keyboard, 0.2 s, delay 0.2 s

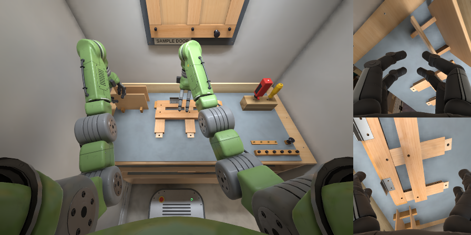R 50 548 487, -2 99 -14, -17 -14 -97, 126, tips 18 -90 136, 18 90 136, -18 90 136, -18 -90 136. L -320 525 483, 0 100 0, 61 0 79, 28, tips 18 26 146, 18 -18 145, -18 -18 145, -18 18 145. Base. Head 0 56. Camera 703, 0 83 56, 100 0 0

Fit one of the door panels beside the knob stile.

L> a2 w8 q7 z4 thumb 0 9 3 index 0 -15 4 middle 0 -15 4 ring 0 14 4
